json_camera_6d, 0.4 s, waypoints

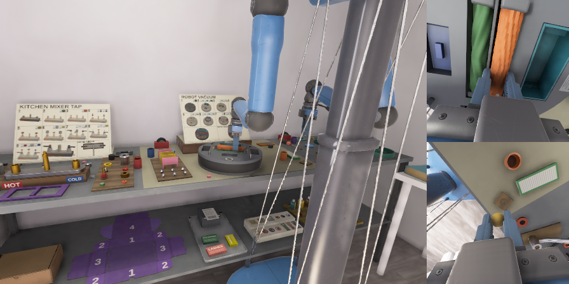R 471 -51 1131, -5 95 30, 7 -30 95, 21. L 116 27 1160, -6 96 28, 11 -27 96, 26. Base. Camera 422, 4 -96 -28
{"right": {"position": [0.471, -0.051, 1.131], "rotation": [-0.996, -0.071, 0.047, 0.066, -0.298, 0.952], "gripper": 0.021}, "left": {"position": [0.116, 0.027, 1.160], "rotation": [-0.992, -0.085, 0.091, 0.111, -0.274, 0.955], "gripper": 0.026}, "base": [0.000, 0.000, 0.000]}

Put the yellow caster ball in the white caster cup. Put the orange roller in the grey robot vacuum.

{"right": {"position": [0.471, -0.051, 1.131], "rotation": [-0.996, -0.071, 0.047, 0.066, -0.297, 0.952], "gripper": 0.012}, "left": {"position": [0.116, 0.027, 1.160], "rotation": [-0.992, -0.087, 0.091, 0.112, -0.275, 0.955], "gripper": 0.041}, "base": [0.000, 0.000, 0.000]}
